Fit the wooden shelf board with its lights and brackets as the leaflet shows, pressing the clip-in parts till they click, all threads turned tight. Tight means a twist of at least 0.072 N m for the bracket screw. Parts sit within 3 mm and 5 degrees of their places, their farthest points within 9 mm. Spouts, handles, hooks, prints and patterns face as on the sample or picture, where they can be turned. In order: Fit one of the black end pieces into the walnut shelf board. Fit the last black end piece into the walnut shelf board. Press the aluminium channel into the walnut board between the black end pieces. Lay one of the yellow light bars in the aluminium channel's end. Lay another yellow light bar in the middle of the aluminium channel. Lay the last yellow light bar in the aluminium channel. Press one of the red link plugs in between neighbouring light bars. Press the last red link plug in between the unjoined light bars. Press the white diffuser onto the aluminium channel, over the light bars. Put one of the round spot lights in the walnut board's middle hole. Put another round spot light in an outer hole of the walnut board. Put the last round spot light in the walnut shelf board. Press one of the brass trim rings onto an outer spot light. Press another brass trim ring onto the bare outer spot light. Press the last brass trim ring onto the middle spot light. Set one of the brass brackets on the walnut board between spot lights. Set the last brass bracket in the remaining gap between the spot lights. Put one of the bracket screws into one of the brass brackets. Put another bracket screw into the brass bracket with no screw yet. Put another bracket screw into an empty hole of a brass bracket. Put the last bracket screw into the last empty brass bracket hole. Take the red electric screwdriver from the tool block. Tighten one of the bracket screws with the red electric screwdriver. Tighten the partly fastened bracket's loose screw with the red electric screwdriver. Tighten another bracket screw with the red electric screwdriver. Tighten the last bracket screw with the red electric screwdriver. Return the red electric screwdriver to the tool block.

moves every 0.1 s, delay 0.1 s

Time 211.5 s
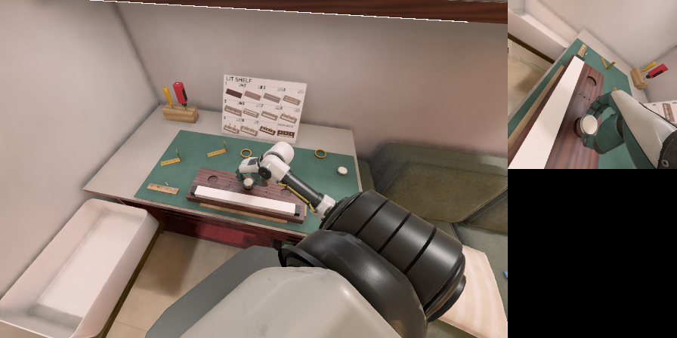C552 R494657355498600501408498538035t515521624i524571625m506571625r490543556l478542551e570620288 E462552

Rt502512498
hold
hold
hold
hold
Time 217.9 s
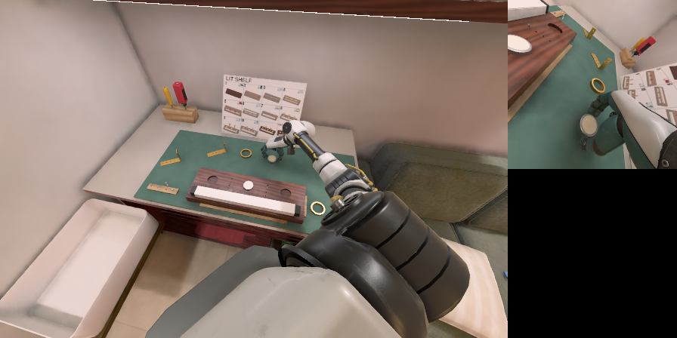C552 R522668398497600501407497537045t515517625i524576625m506577625r490540566l479539560e564607314 E462552

Rt500504500i500495500m500495500
Rt500504500i500495500m500495500
Rt500499500i500499500m500495500
R500499499t500504499i500499499m500499499l500500499
Rt501510498i500497499m500498498r500500498l500500498
Rt501514497i499495499m500497498r500500497l500500497
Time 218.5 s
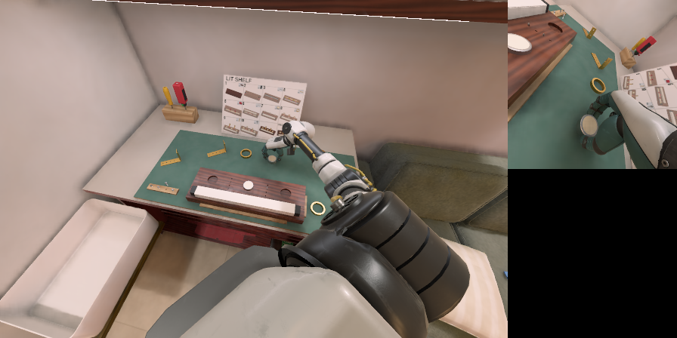C552 R522669398497600501407497537038t515518625i524571625m506571626r490540566l479539560e564607314 E462552

Rm500495499r500500497
Rt500511498i499494499r500500497l501500497
Rr500500497
Rr500500497l501501498
Rr500500497l500500498
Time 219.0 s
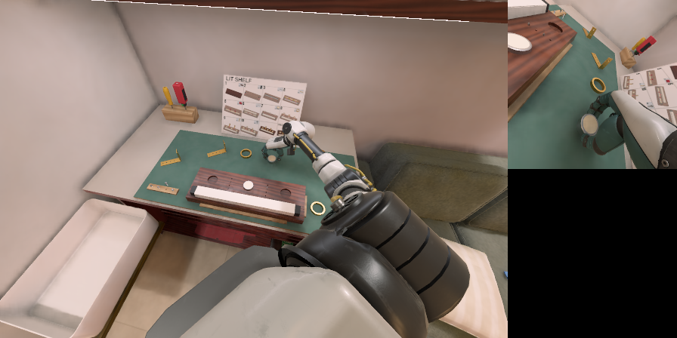C552 R522669398497600501407497537036t515521624i524572625m507572625r490540561l479540555e564607314 E462552

R500498498
Rr500501497l500500498
R500498498
hold
Rm499494498r499501499l500501499
hold
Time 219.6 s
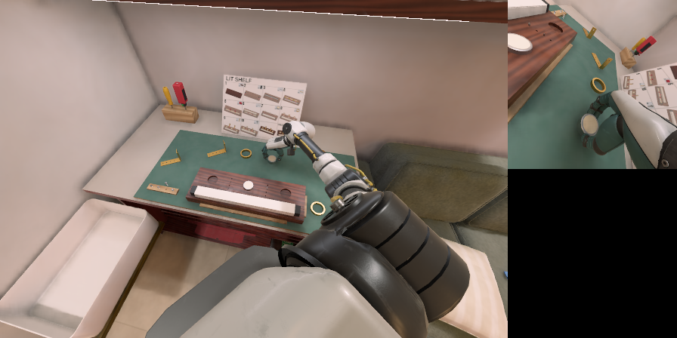C552 R522669398497600501407497537036t515521624i524572625m507572625r490541557l479540552e564607314 E462552

R499496499
R499493498r500502499l500501499
R499485498
R499475498
R492467495500499500500
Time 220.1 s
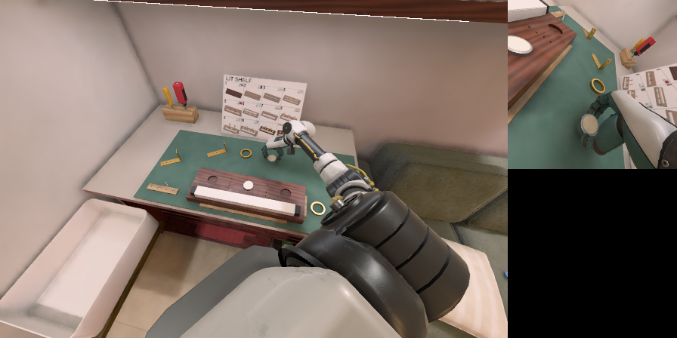C552 R522666398497600501407497537036t515521624i524572625m506571625r490543556l478542551e567605314 E462552

R478463488499497500500
R463469480499494500500
R453481475500493500500
R447492472500492500500
R446497472500492500500
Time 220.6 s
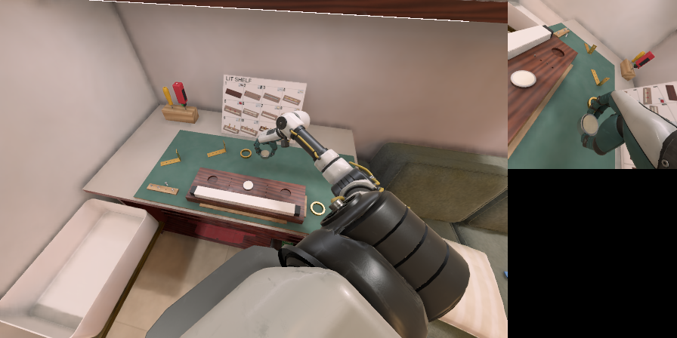C552 R508653390498600501405497530036t515521624i524571625m506571625r490543556l478542551e564608312 E462552

R445499471500492500500
R446499472500492500500
R446499471500492500500
R446498472500492500500
R446498471500492500500
